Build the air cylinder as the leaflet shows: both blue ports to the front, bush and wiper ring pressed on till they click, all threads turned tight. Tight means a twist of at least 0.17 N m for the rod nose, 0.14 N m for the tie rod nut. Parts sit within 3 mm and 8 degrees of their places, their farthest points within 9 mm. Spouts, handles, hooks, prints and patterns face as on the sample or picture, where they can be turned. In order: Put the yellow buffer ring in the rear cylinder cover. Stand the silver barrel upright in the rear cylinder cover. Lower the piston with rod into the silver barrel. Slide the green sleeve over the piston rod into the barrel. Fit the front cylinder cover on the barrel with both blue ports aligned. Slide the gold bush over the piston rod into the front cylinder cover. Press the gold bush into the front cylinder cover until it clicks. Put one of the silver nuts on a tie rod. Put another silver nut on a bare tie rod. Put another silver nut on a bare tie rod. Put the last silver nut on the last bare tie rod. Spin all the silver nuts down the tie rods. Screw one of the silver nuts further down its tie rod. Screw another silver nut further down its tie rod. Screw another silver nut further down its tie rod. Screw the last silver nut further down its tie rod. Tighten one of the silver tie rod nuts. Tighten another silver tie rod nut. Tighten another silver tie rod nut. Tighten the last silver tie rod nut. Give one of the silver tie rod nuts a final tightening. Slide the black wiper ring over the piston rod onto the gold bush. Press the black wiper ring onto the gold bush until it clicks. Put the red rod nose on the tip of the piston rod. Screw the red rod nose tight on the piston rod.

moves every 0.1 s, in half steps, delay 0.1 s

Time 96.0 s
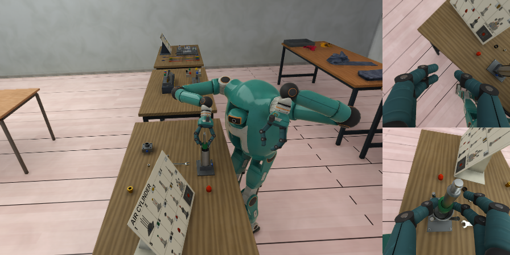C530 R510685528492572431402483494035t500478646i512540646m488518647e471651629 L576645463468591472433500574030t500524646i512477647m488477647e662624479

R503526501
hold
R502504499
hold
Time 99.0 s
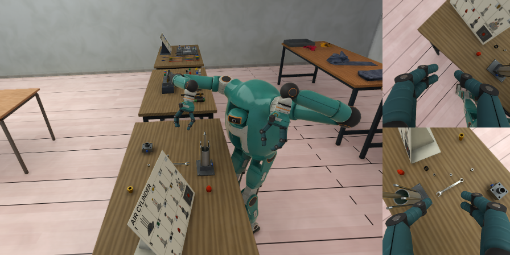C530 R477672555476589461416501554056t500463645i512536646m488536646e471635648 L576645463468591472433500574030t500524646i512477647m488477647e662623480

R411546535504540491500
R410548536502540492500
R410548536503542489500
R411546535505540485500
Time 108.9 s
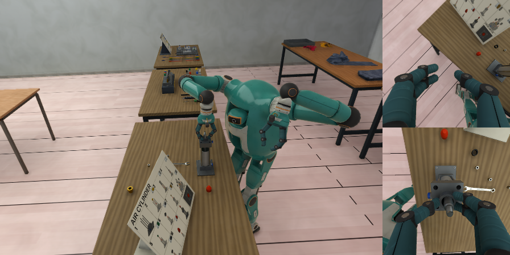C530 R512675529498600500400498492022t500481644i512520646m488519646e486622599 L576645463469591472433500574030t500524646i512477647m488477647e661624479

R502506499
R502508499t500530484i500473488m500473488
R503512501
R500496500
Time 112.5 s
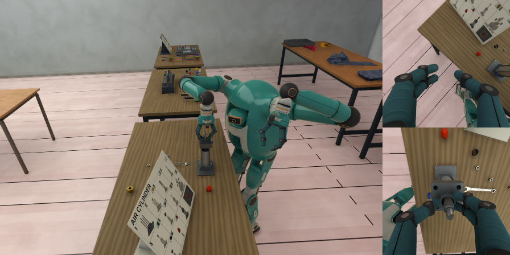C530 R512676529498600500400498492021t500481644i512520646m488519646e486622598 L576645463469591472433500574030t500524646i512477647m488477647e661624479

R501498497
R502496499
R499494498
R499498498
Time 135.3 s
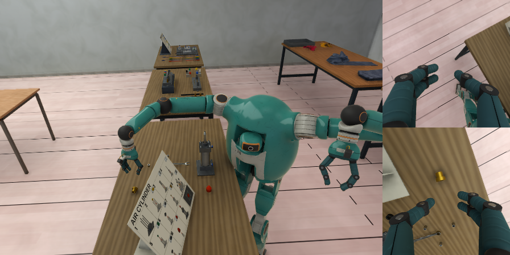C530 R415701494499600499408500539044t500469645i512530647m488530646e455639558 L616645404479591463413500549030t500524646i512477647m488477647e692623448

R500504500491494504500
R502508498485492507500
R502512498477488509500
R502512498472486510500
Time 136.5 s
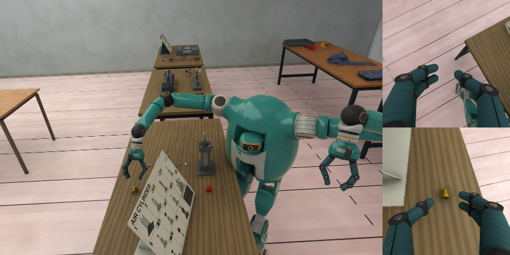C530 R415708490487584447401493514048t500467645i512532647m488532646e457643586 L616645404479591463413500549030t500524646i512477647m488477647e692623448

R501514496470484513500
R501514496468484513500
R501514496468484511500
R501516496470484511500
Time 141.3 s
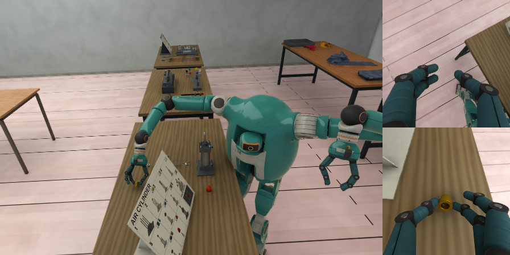C530 R417718492488583445401489505035t500477646i512540647m488517647e457650589 L616645404479591463413500549030t500524646i512477647m488477647e692623448

R505498511531504491500
R504498509533504491500
R506500509535504490500
R506500511535506490500
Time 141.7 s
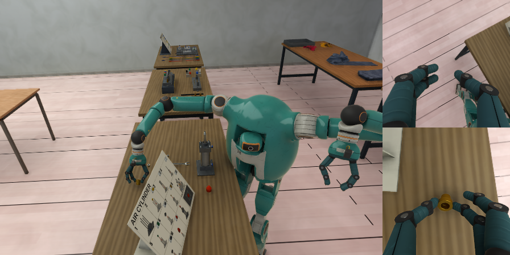C530 R418718496494595470400496506035t500477646i512540647m488517647e455648578 L616645404479591463413500549030t500524646i512477647m488477647e692623448

R505502511534506488500
R505502511534504488500
R505504511535504490500
R505504511535504490500
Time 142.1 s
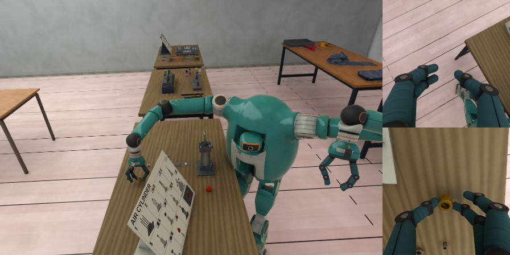C530 R420719499502600496401503510035t500477646i512540647m488517647e454649566 L616645404479591463413500549030t500524646i512477647m488477647e692623448

R506504509535504490500
R506504509533504491500
R504504509529504492500
R502504508523504493500
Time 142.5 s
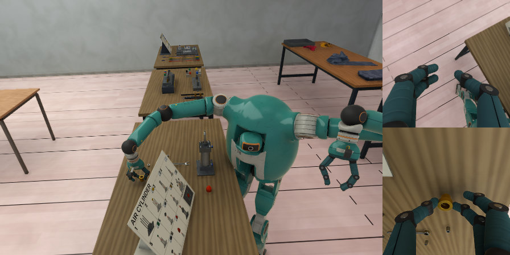C530 R421720501510598517401507514035t500477646i512540647m488517647e455650555 L616645404479591463413500549030t500524646i512477647m488477647e692623448

R501502506517502494500
R503502503510502498500
hold
R500500500502500500500
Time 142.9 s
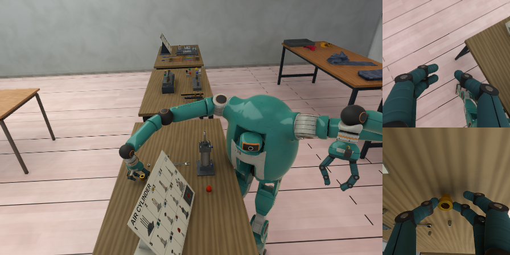C530 R422721503513595527402509516035t500477646i512540647m488517647e457652547 L616645404479591463413500549030t500524646i512477647m488477647e692623448

hold
hold
hold
R500502500497500503500
R502506500495500505500
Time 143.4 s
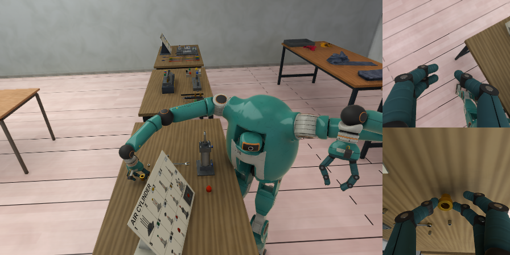C530 R422721503514595528402509516035t500477646i512540647m488517647e457652546 L616645404479591463413500549030t500524646i512477647m488477647e692623448

R502506502
R500506502497500503500
R500508500497500503500
R500508502
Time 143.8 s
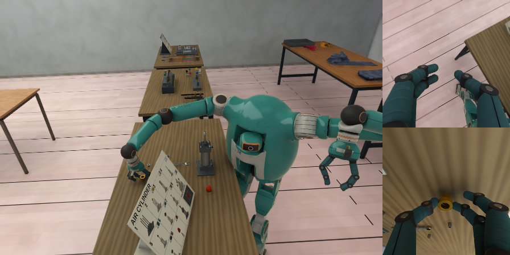C530 R422722503511596525402507516035t500477646i512540647m488517647e456652549 L616645404479591463413500549030t500524646i512477647m488477647e692623448

R500506502
R500506500
R500508500
R500500500
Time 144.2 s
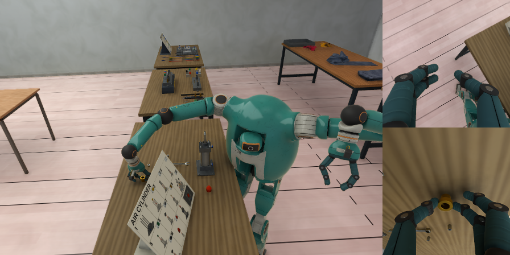C530 R422724503510596524402506516034t500478646i512540647m488518647e456652550 L616645404479591463413500549030t500524646i512477647m488477647e692623448

Rt500500501m500498499
Rt500500501m500497499
Rt500501500m500496498
Rt500502499m500494498
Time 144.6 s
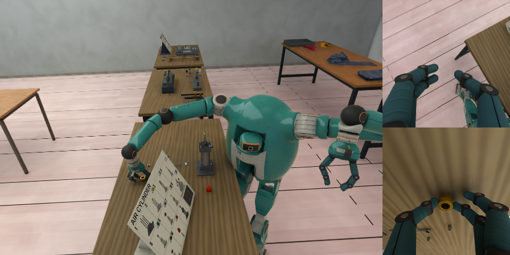C530 R422723503510596524402506516036t500476646i512540647m488518647e456652550 L616645404479591463413500549030t500524646i512477647m488477647e692623448

Rt500504497m500492497
Rm500493498
R500498500t500502499m500497499
Rt500499501m500501500
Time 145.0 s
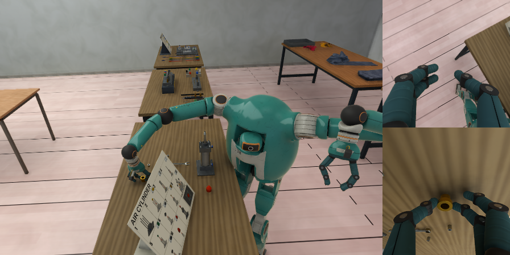C530 R422724503510596524402506516036t500476645i512540647m488517646e456652550 L616645404479591463413500549030t500524646i512477647m488477647e692623448

Rt500498501i500502500m500503500
Rt500497501i500504500m500504500
Rt500497500i500502500
Rt500495500i500499500m500506500
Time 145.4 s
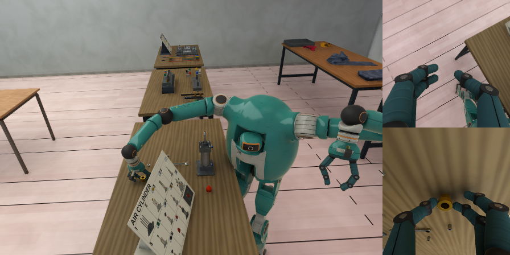C530 R422723503510596524402506516041t500473646i512543647m488520647e456652550 L616645404479591463413500549030t500524646i512477647m488477647e692623448

R500500502496500501500i500496500m500508500
R502498502493500504500i500494500
R503498505487500505500t500500499i500493500
R506496507481500508500i500493500
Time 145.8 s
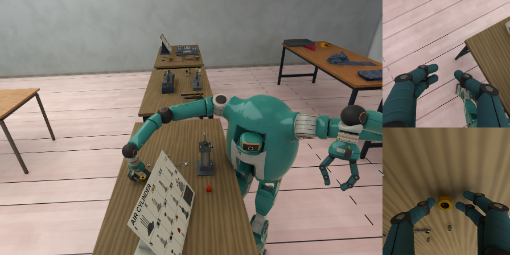C530 R422723503508597521401505516047t500469646i512539647m488528647e455651555 L616645404479591463413500549030t500524646i512477647m488477647e692623448

R506496509477500509500i500493500
R506496507475500509500i500493500
R505498505481500506500
R505498503486500503500
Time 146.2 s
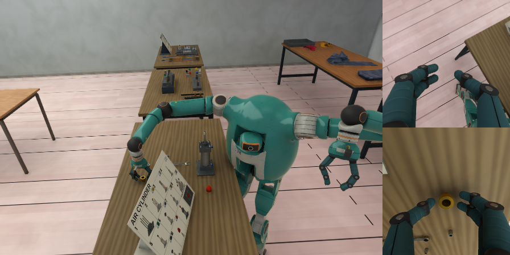C530 R423722504501600505401500516043t500470645i512531647m488529647e454648568 L616645404479591463413500549030t500524646i512477647m488477647e692623448

R502498502
R500498502498500500500
hold
hold
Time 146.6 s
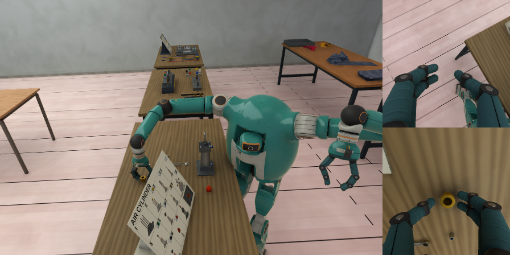C530 R423722504500600500401500515042t500470645i512529647m488529647e454648571 L616645404479591463413500549030t500524646i512477647m488477647e692623448

R500506498t500502500i500497500m500497500
R500508498t500504500i500494500m500495500
Rt500504500m500495500
R498502500t500504500i500494500m500495500
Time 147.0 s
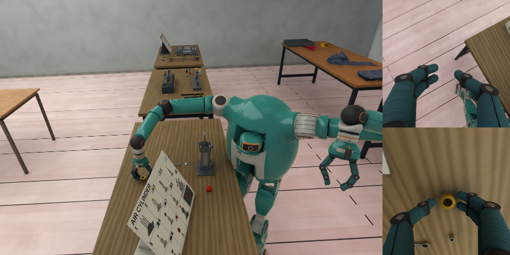C530 R423723504500600500401500516038t500472645i512527647m488527647e454648570 L616645404479591463413500549030t500524646i512477647m488477647e692623448

Rt500504500i500494500m500495500
Rt500504500i500494500m500495500
Rt500504500i500494500m500495500
Rt500504500i500494500m500495500
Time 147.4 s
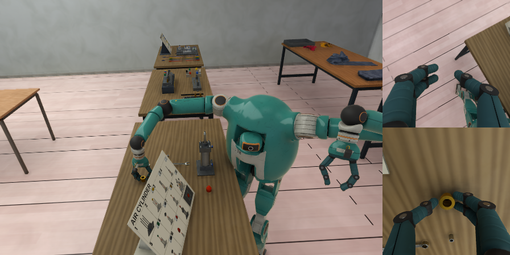C530 R423723504500600500401500516027t500477645i512520647m488521647e454649570 L616645404479591463413500549030t500524646i512477647m488477647e692623448

Rt500499500i500499499m500495500
Rt500506498i500495498m500496498
Rt500518493i500486494m500488495
Rt500528487i500479491m500481491
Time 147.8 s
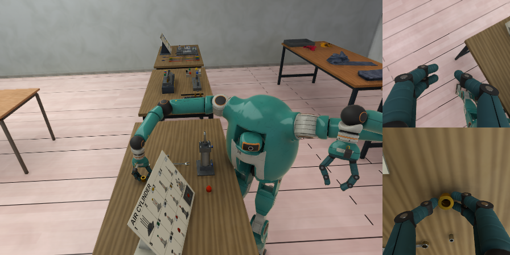C530 R423723504500600500401500516024t500477645i512517647m488517647e454649570 L616645404479591463413500549030t500524646i512477647m488477647e692623448

Rt500522491i500483494m500485494
Ri500482493m500484494
R500496500
R500478500m500485494
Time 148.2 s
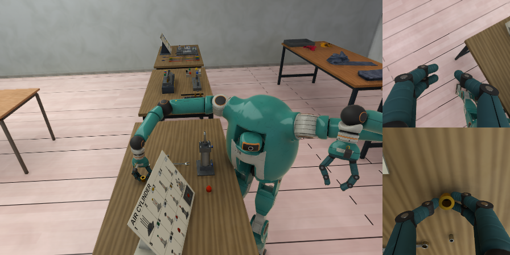C530 R423723504500600500401500516020t500480645i512517646m488517646e454649570 L616645404479591463413500549030t500524646i512477647m488477647e692623448

R502460500500502500500
R508456498498508502500
R520462498498512502500t500522490i500481492m500483493
R543474493500516502500t500525489i500479491m500481493
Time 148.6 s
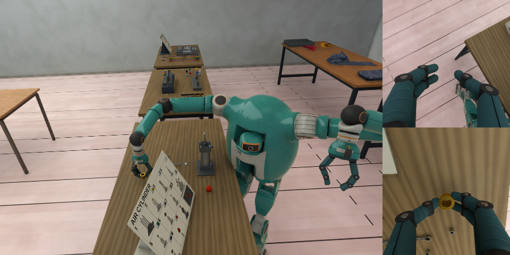C530 R424716504499600500402499518020t500480645i512517646m488517646e454645572 L616645404479591463413500549030t500524646i512477647m488477647e692623448

R563488490501520504500t500528486i500476489m500479491
R565498488499518504500t500529486i500475489m500478491
R551500491498514502500m500478490
R530500496
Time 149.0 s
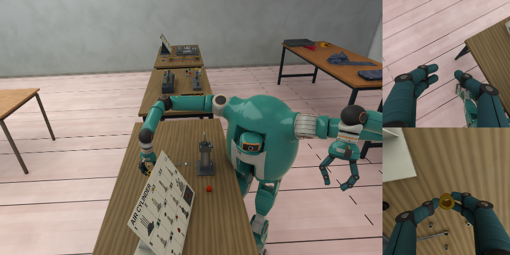C530 R435713502496600500405497531020t500480644i512517646m488517646e455643574 L616645404479591463413500549030t500524646i512477647m488477647e692623448

Rt500526488i500477490m500480492
Rt500520492i500481493m500484494
Ri500482493m500485494
B500500499
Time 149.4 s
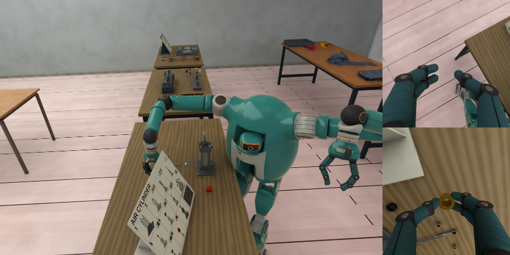C530 R439713502496600500406497534020t500480644i512517647m488517646e455643575 L616645404479591463413500549030t500524646i512477647m488477647e692623448

B499499492
B497498480
B495497465
B493496452
